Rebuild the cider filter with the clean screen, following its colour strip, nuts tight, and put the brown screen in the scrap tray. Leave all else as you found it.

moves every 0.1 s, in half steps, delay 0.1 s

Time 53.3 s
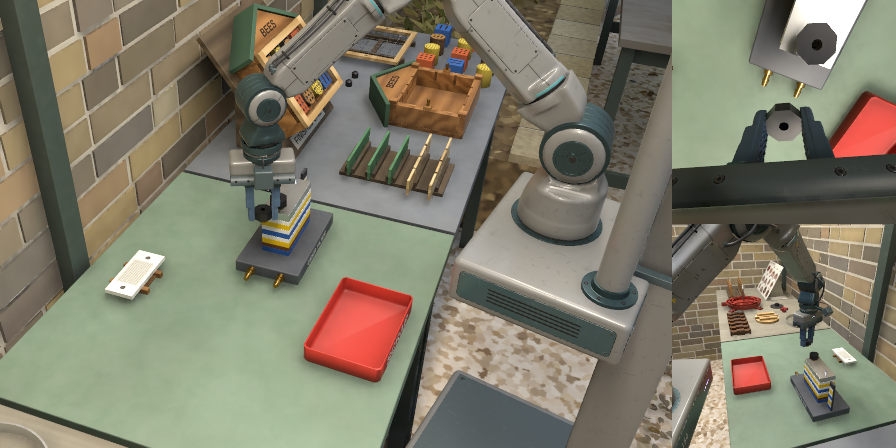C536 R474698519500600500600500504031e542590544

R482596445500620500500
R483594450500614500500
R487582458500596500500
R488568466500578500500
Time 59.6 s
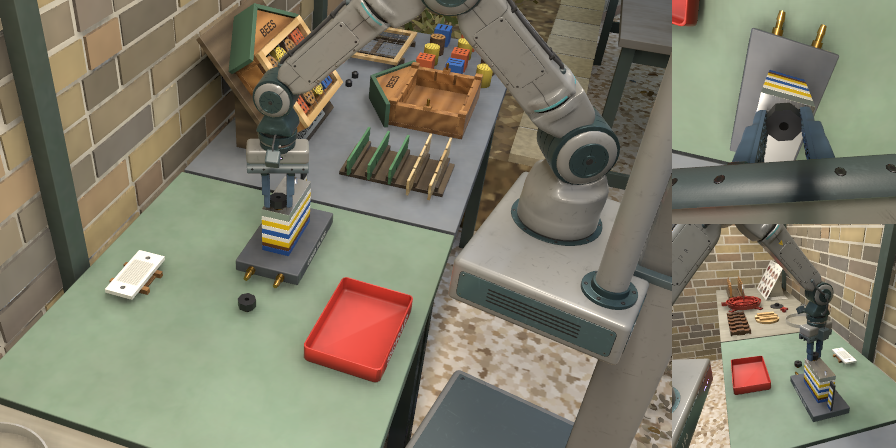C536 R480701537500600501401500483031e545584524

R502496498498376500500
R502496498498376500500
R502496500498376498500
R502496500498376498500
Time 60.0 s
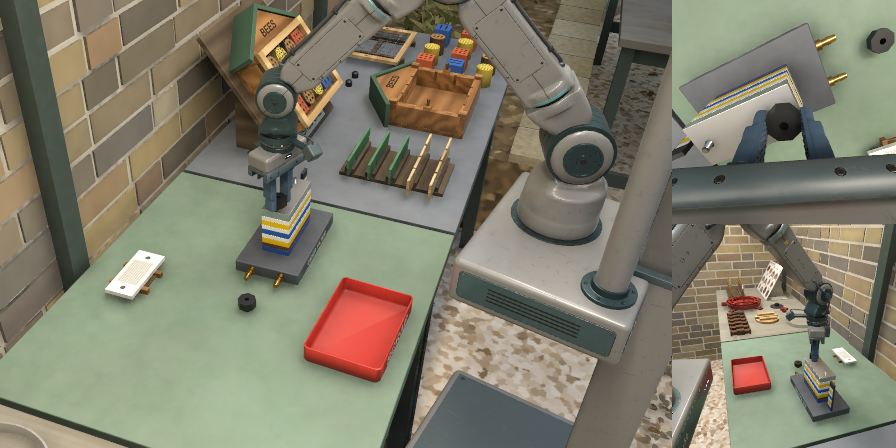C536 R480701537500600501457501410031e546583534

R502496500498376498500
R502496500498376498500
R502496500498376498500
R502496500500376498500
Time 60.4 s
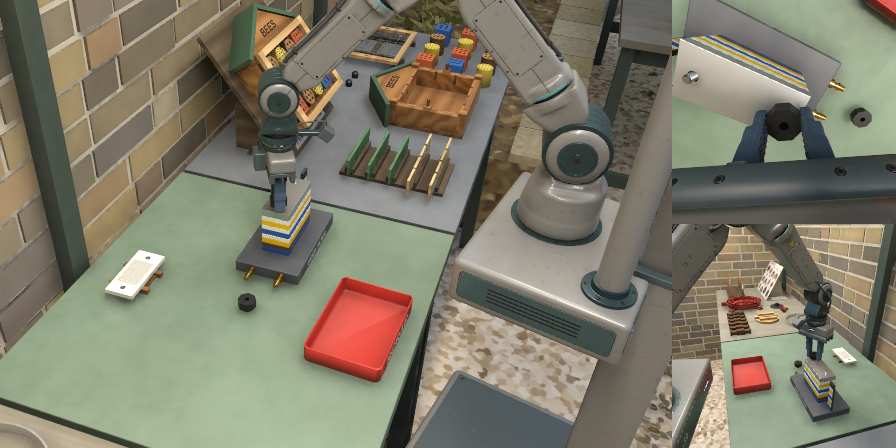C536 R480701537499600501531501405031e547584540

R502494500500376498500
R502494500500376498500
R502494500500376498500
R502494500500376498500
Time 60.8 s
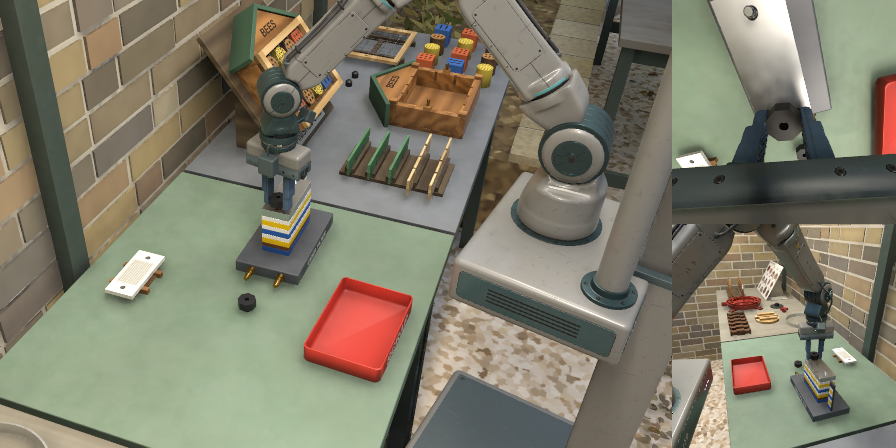C536 R480701537499600500592501461031e548585549

R502494500502376498500
R502494500502376500500
R500494500502376500500
R500494500502376500500
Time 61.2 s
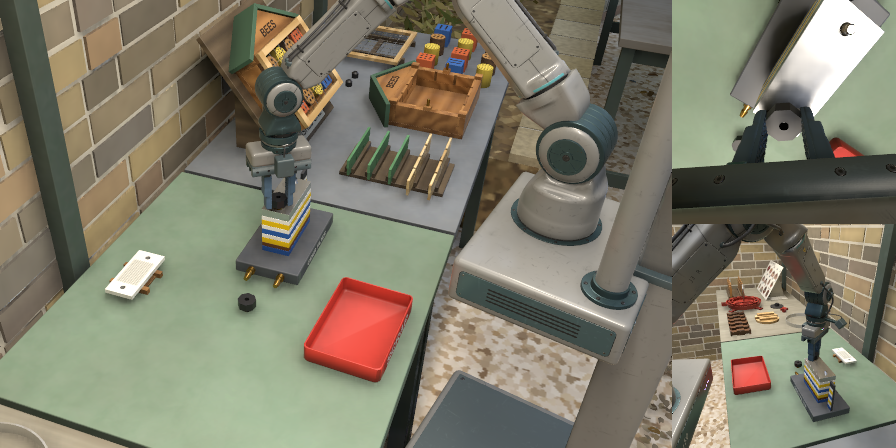C536 R480701537500600500584500554031e548590560

R500494500502376500500
R500494500502376500500
R500492500502376500500
R500492500500384502500
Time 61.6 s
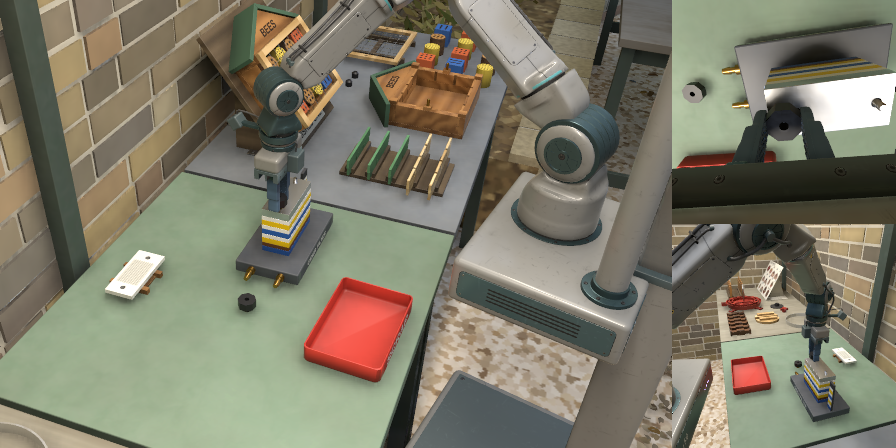C536 R481701537500600500514500599031e548595568

R500492500500424502500
R500492500500468502500
hold
hold
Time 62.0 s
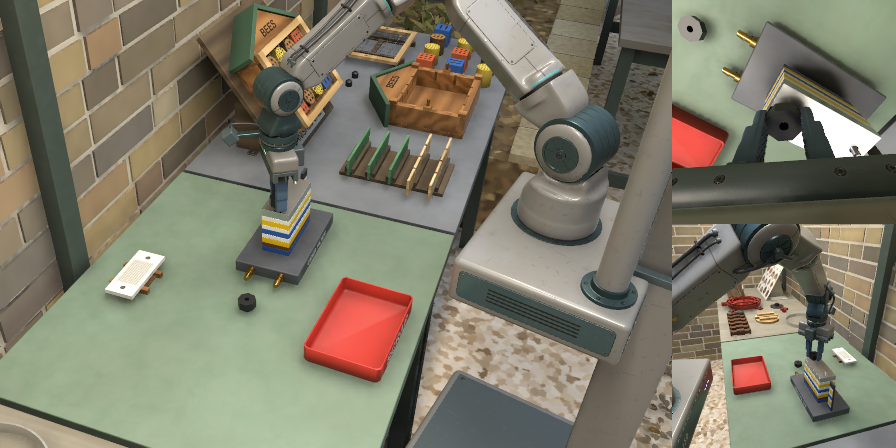C536 R481701537501600500470500595031e548597571

R500492498500506502513
R500492498500518502500
R502498500500558500500
R502504502500598498500
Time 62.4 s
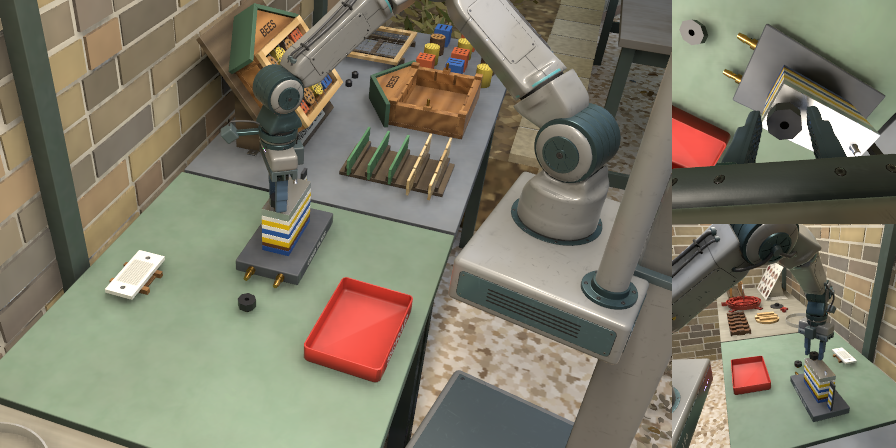C536 R480700537500600500475500597044e549596571

R500502500500622500500
R502500500500626500500
R502500500500626500500
R500500502500626500500
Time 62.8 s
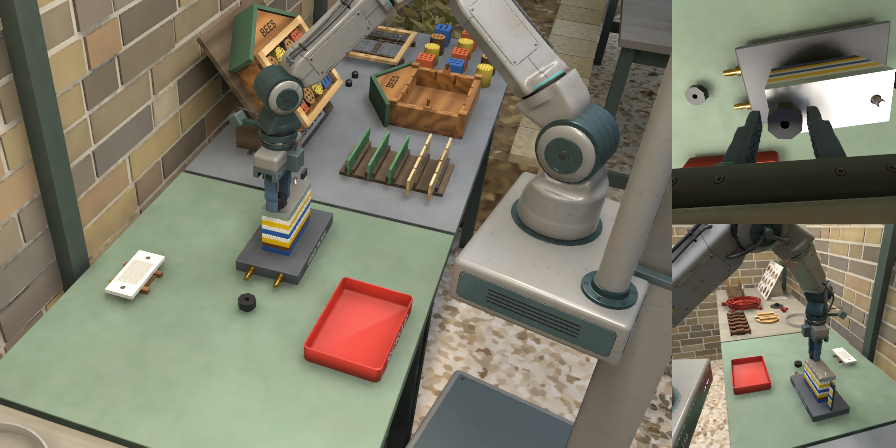C536 R480700537500600500548500588044e548591563

R500500500500626500500
R500500500500626500500
R500500500500626498500
R500500500500626498500
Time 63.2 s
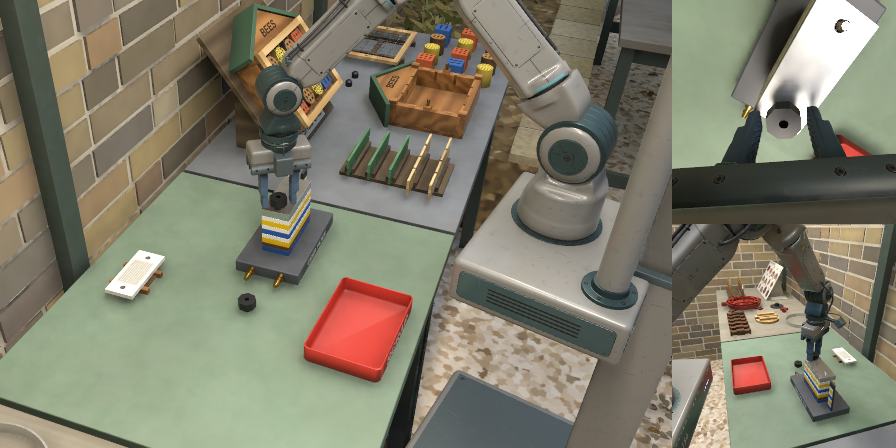C536 R480700537500600500600500509044e548586552

R500500500500626500500
R500500500502626500500
R502500500500628500500
R500500500500628500500
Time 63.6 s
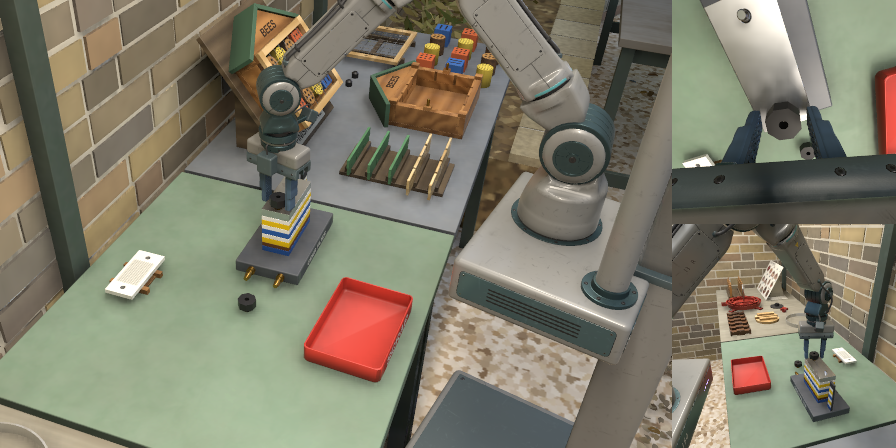C536 R480700537500600500571500429044e547584543

R500500502500626500500
R500500500500626498500
R500500500500626500500
R502500500500626500500
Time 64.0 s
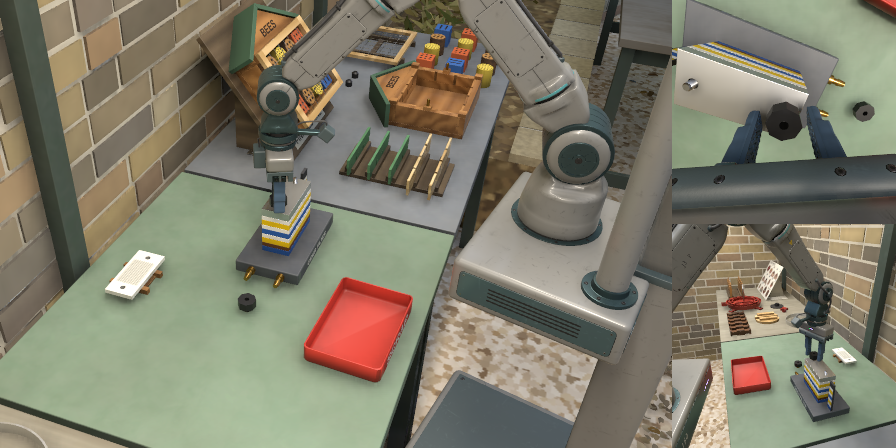C536 R480700537500600500490500400044e547583535

R502500500500626500500
R500500500500626500500
R500500500500626498500
R500500502500626498500
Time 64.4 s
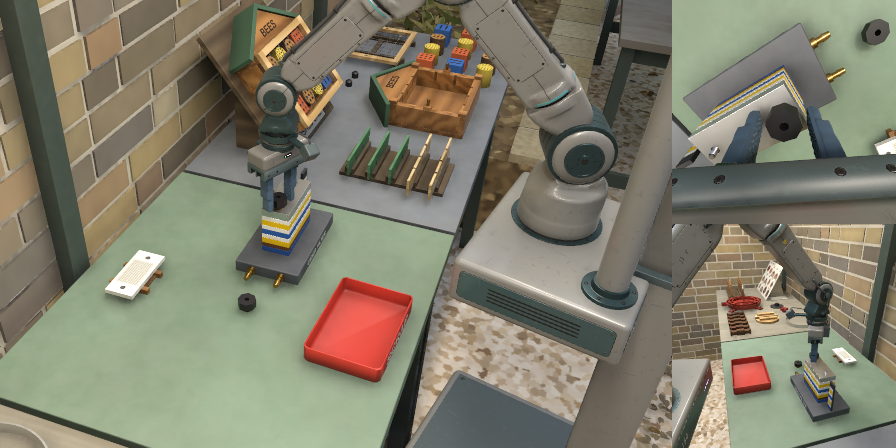C536 R480700537500600500424500435044e546583529

R500500502502626500500
R500502500502626500500
R500502498502626500500e496508464
R500500502500626500500
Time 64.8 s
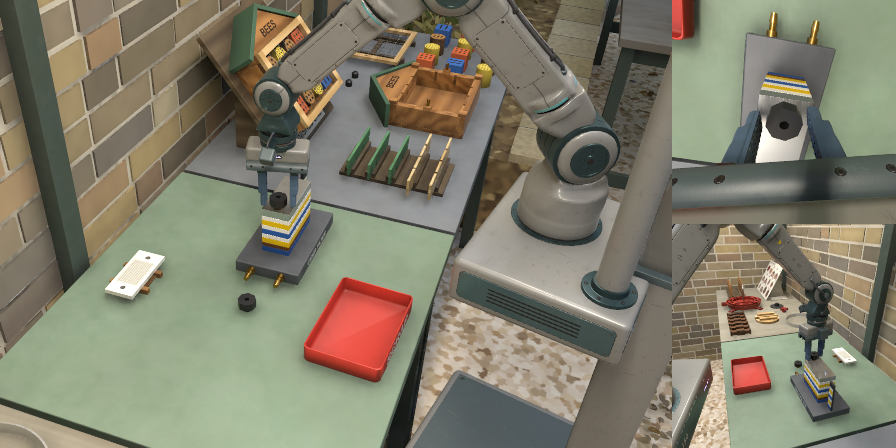C536 R480700537500600500401500517044e545584520

R500500502500628500500
R502500500500628500500
R500500498502626500500
R500500502502626500500
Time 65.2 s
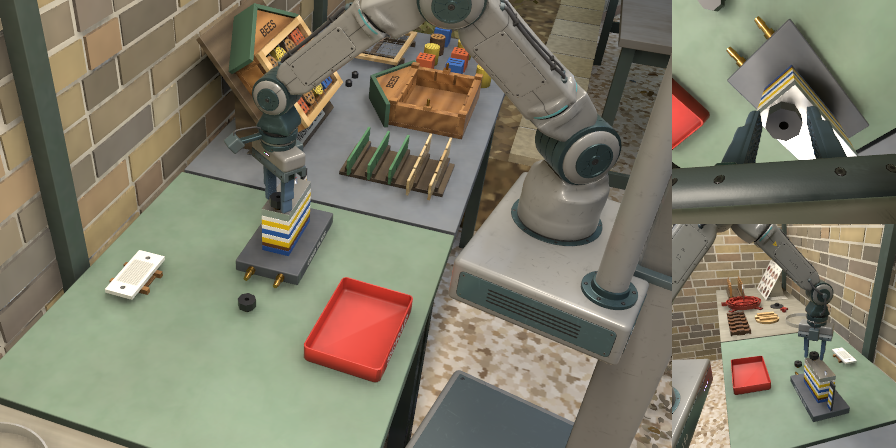C536 R480700537500600500460500592044e544587511

R500500502502626500500e493522446
R502502502500618498500e488538425
R500502500500578500500
hold
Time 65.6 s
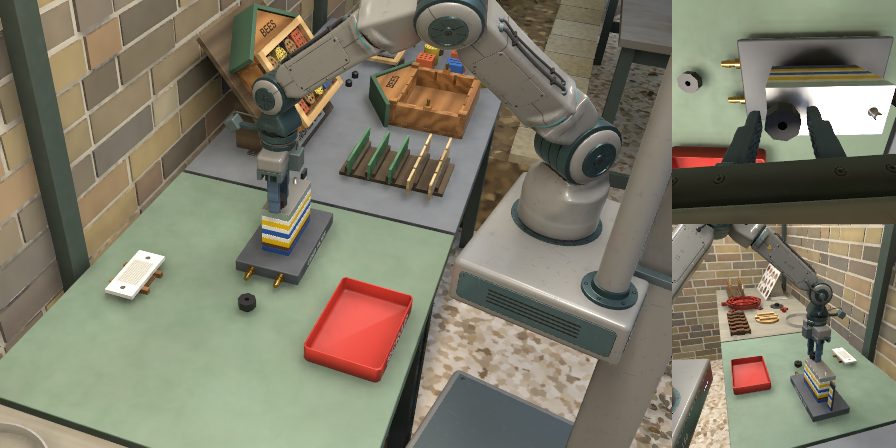C536 R480700538500600500533500594044e543591502

R500498502
R500500502500500500500
R500500498
hold
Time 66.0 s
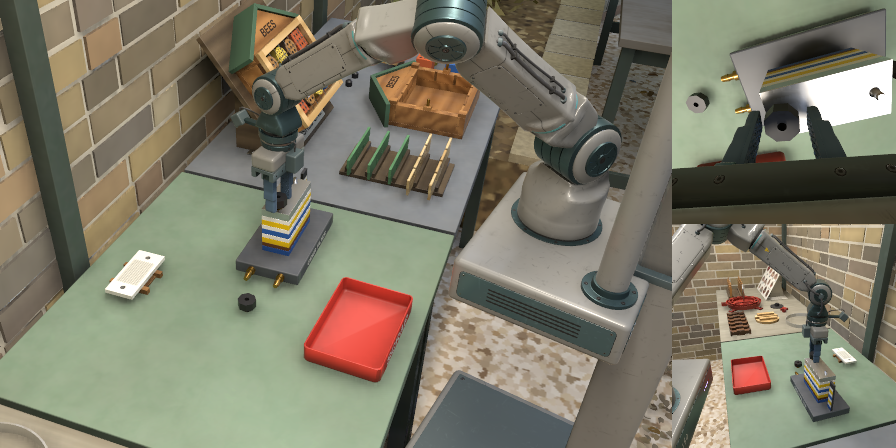C536 R480700537500600500546500589044e542593498

R502500502500496500460e498504492
R500500500500490500460e497508488
R502500502500464500469e498506492
R502500502500420500500
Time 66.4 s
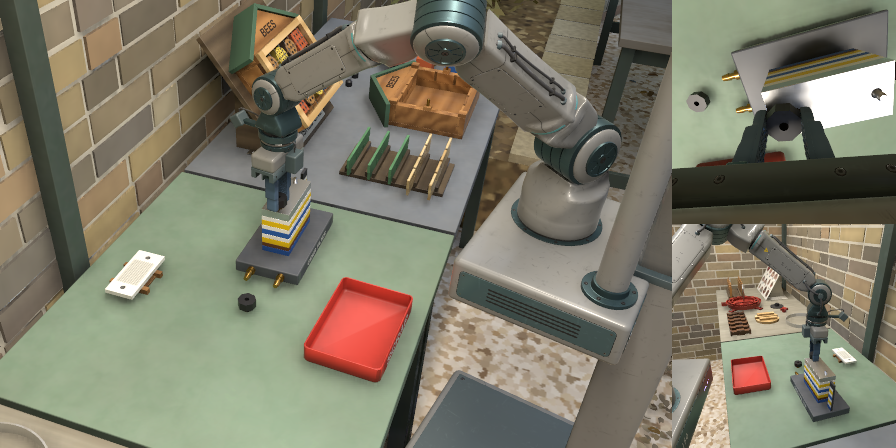C536 R480700537500600500542500591031e542593497

R502500502500388500500
R502500502500374500500
R502500502500372500500
R502500500500372500500
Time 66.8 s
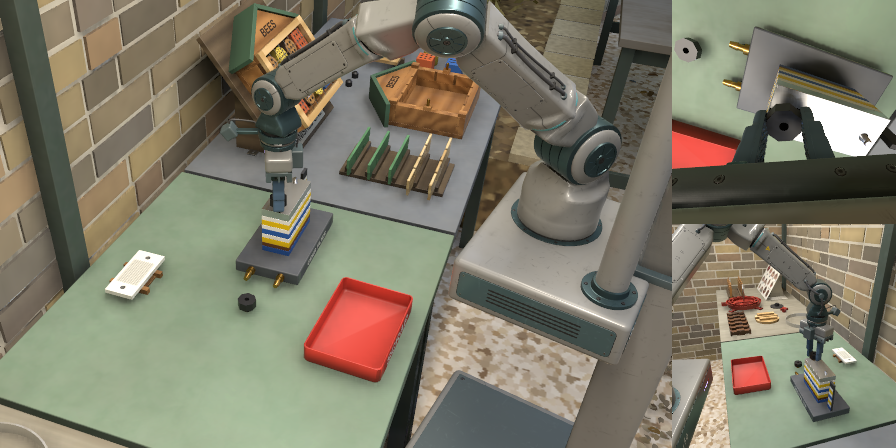C536 R480700537500600500469500595031e543589504

R502498500498372500500
R502498500498372500500
R502498500498372500500
R502498500498374500500
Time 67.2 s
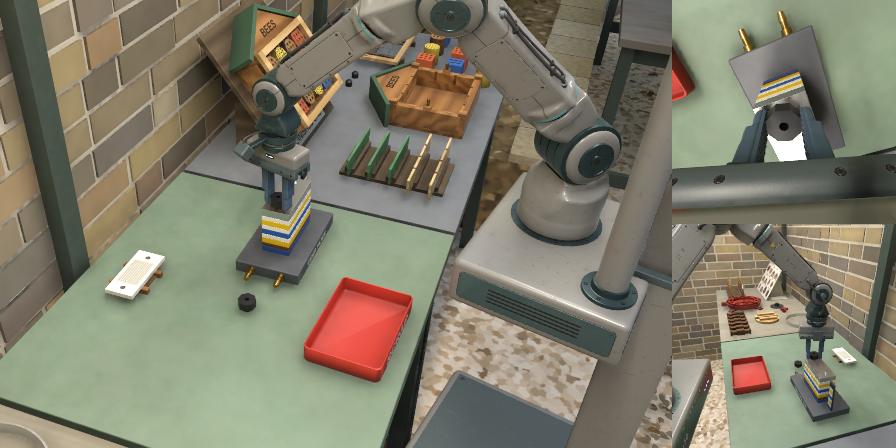C536 R480700537500600501407500536031e545586513

R502498500498374500500
R502498500498374498500
R502498500498372498500
R502498500498372498500
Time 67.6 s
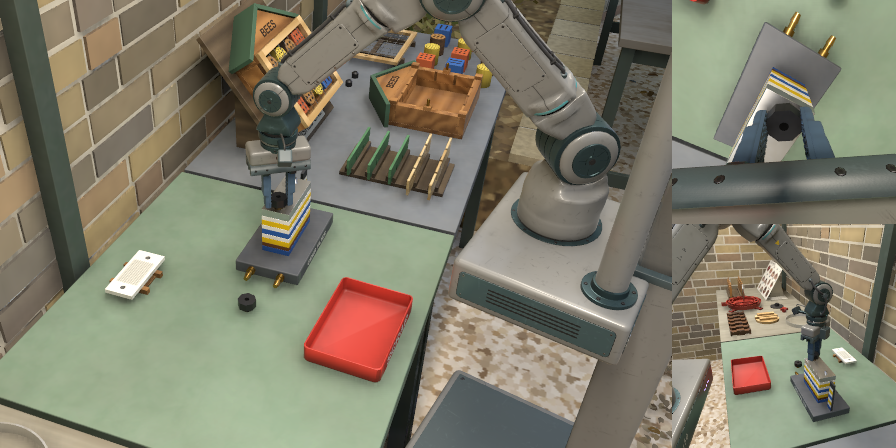C536 R480700537500600501412500452031e546584522

R502498500498372498500
R502498500498374498500
R502496500500374498500
R502496500500374498500
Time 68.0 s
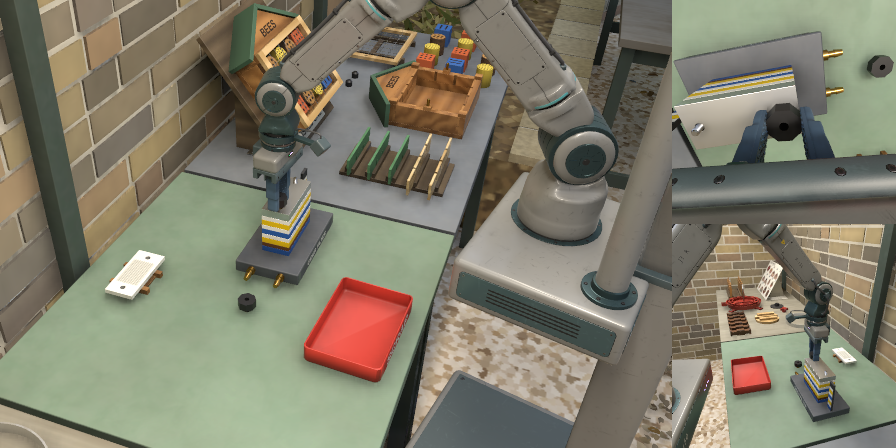C536 R480700537499600501481500402031e547583530

R502496500500374498500
R502496500500374498500
R502496500500372498500
R502496500500372498500
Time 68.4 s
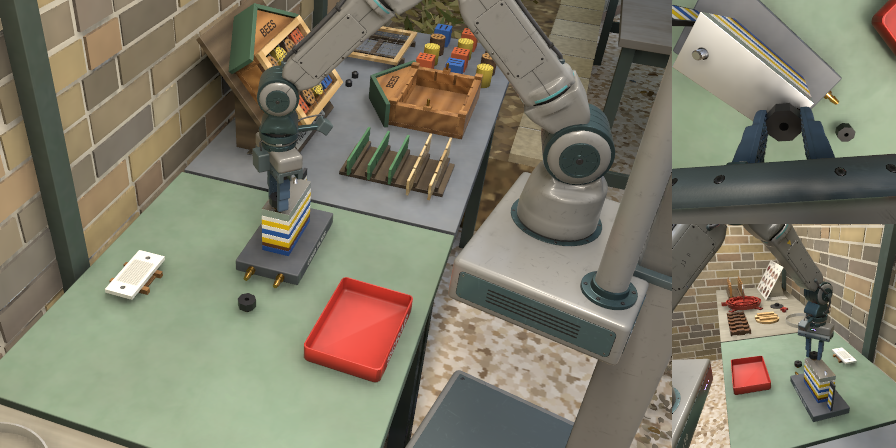C536 R480700537499600500554501416031e547583537

R502496500500374498500
R502496500500374498500
R502496500502374500500
R502496500502374500500
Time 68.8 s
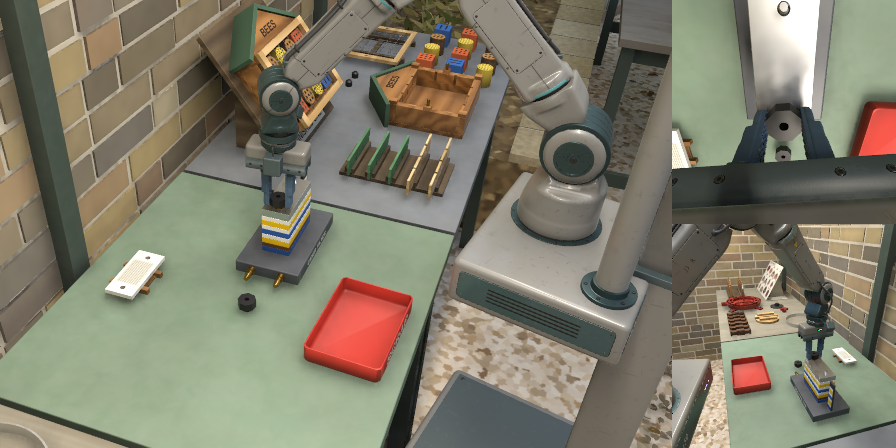C536 R480700537500600500599500488031e548585546

R502496500502374500500
R502494500500372500500
R502494500500372500500
R502494500500374500500
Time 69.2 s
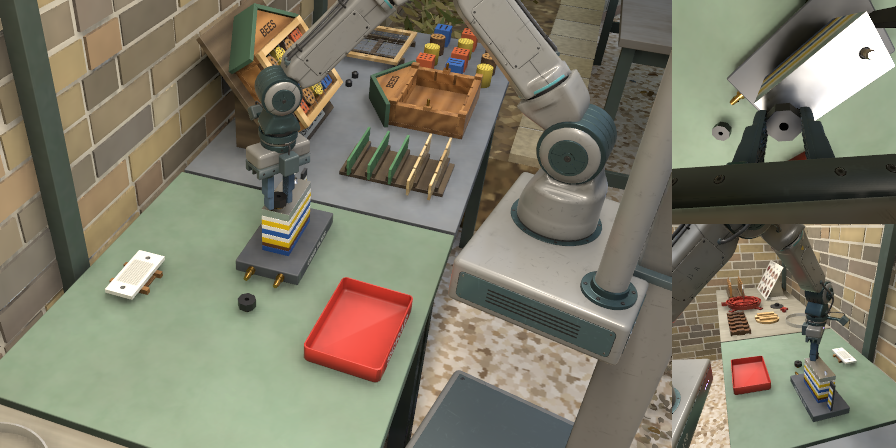C536 R480700537500600500572500569031e548588555

R502494500500374500500
R502494500500374502500
R502494500500400502500
R502494500500446502500
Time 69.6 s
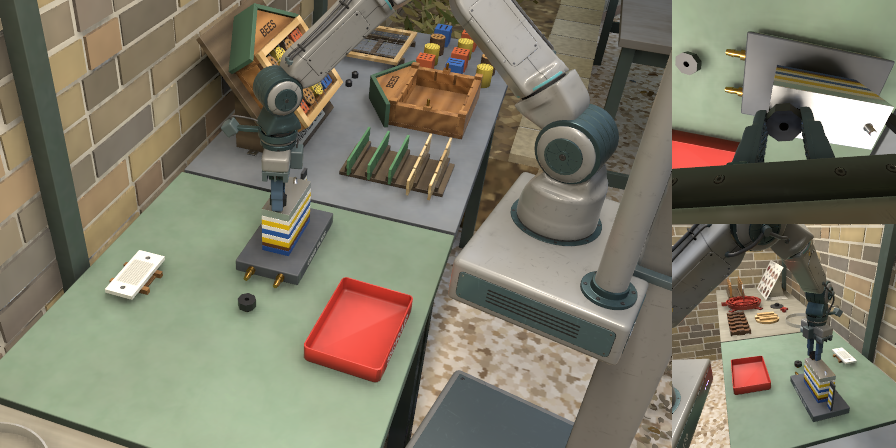C536 R480700537500600500483500599031e548593565

hold
hold
hold
R502494500500508502513
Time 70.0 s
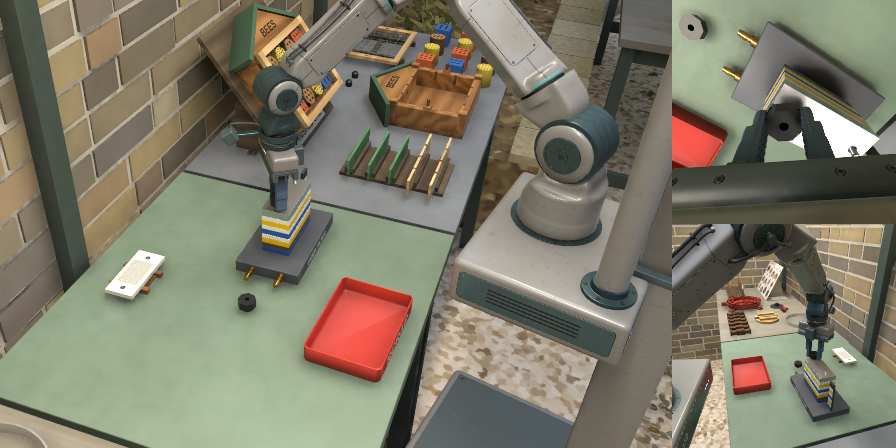C536 R480700537501600500469500595031e548594566

R502494500500520502500
R502496500500558500500
R500502500500598500500
R500502500500622500500
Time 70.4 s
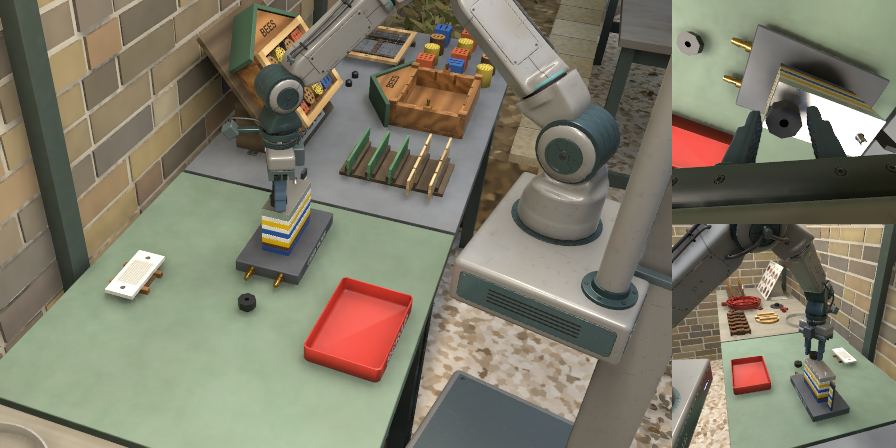C536 R481700537500600500495500600044e549592564

R502500500500628500500
R500500502500628500500
R498500500500626500500
R500500500500626500500
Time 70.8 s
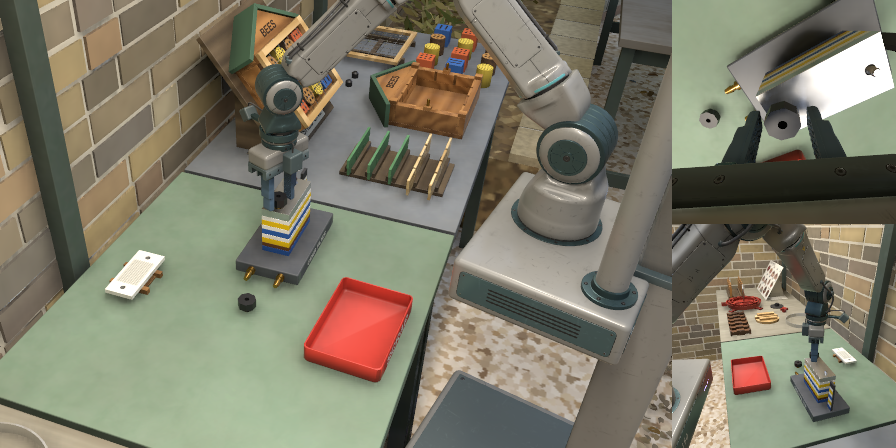C536 R481700538500600500574500568044e548588556

R502500500500626500500
R500500500500626500500
R500500500500626500500
R500500500500626498500
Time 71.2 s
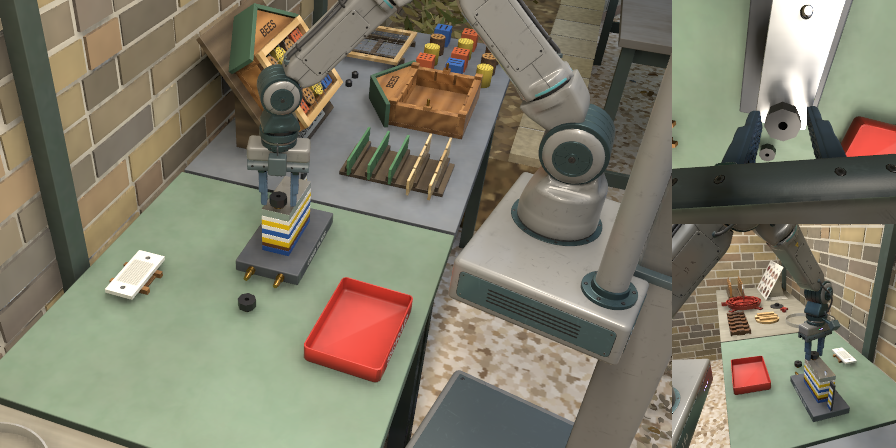C536 R480700537500600500599500487044e548585547

R500500500500626498500
R500500500500626500500
R500500500502628500500
R502500500502628500500
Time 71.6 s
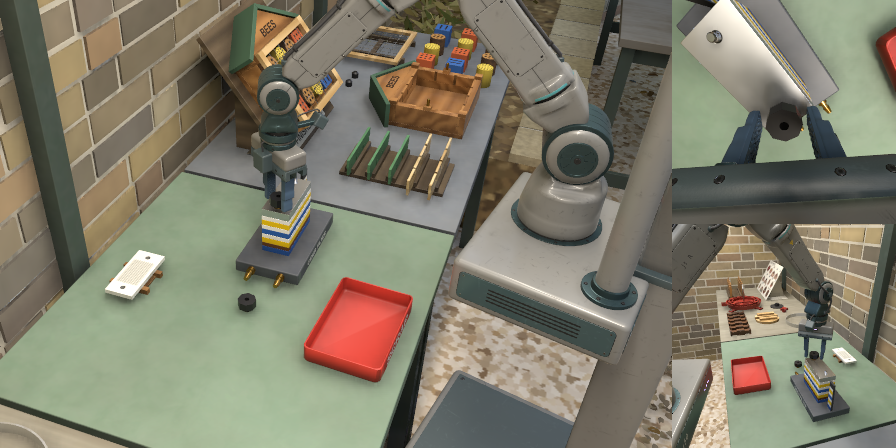C536 R480700537500600500554500416044e547583539

R500500500500626500500
R500500500500626500500
R500500502500626500500
R500500500500626500500
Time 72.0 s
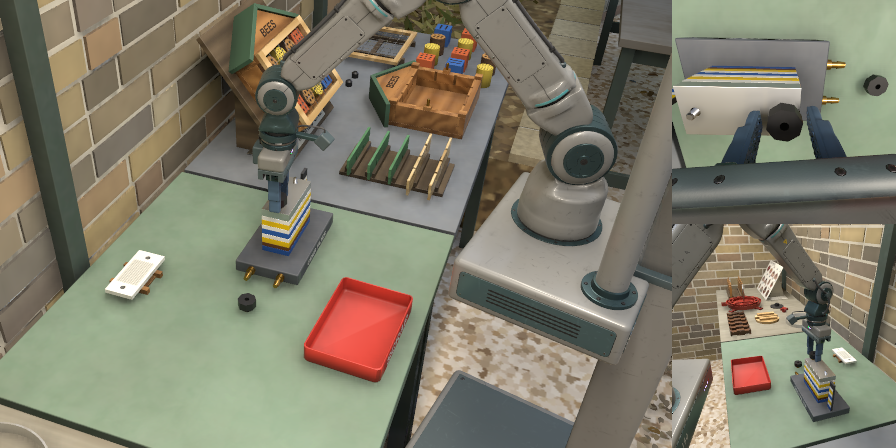C536 R480700537500600500459500409044e546583528

R500500500500626500500
R500500500500626498500
R500500500500626498500
R500500500500626500500
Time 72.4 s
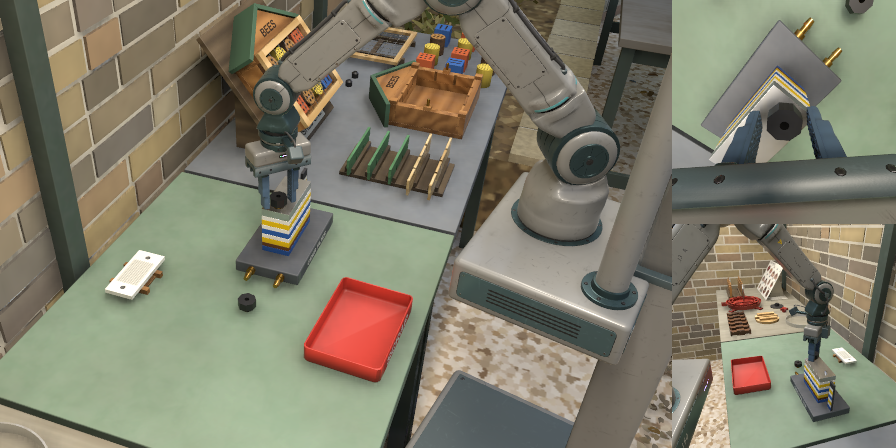C536 R480700537500600500407500463044e546584522

R502500500502626500500
R502500500502626500500
R500502500502626500500
R500502502500628500500
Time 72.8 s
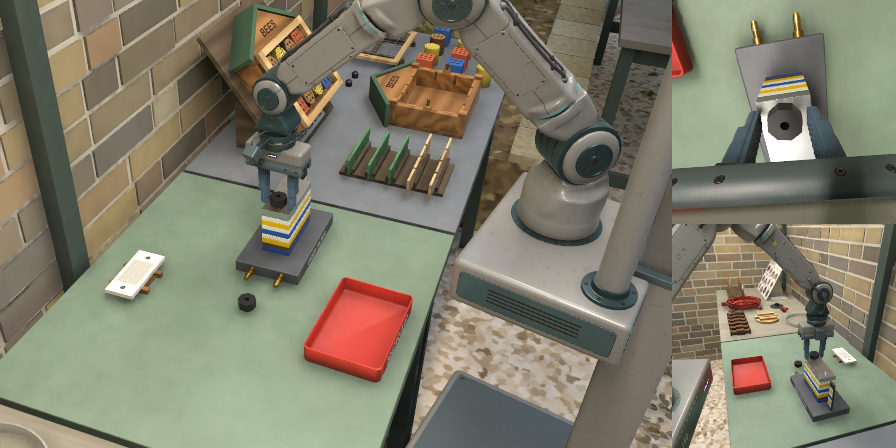C536 R480700537500600500418500557044e545586512

R500502502500628500500
R500500500500626500500
R500500500502626500500
R500500500502626500500
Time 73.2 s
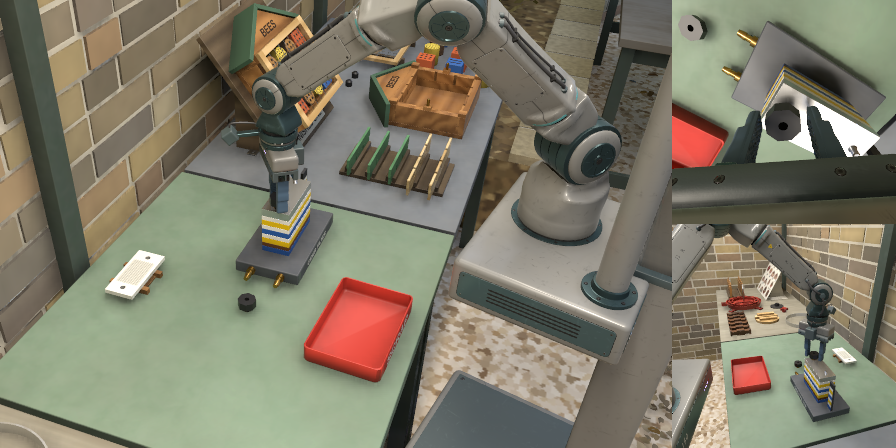C536 R480700537500600500480500598044e544589506

R500500502502618500500e491530449
R500500500500578500500
hold
R500500502500506500500
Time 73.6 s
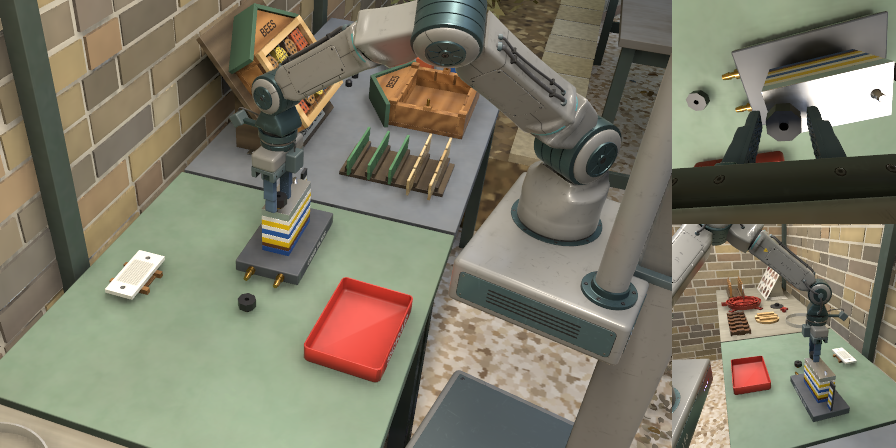C536 R480700537500600500546500589044e542593497

hold
hold
R502500500500492500460
R502500500500480500460
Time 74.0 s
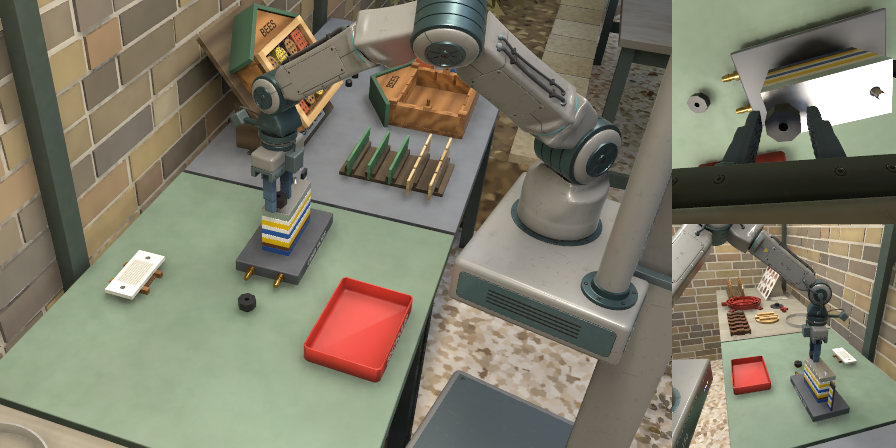C536 R480700537500600500546500589041e542593497

R502500502500442500469
R502500502500402500500
R502500502500376500500
R502498502500370500500
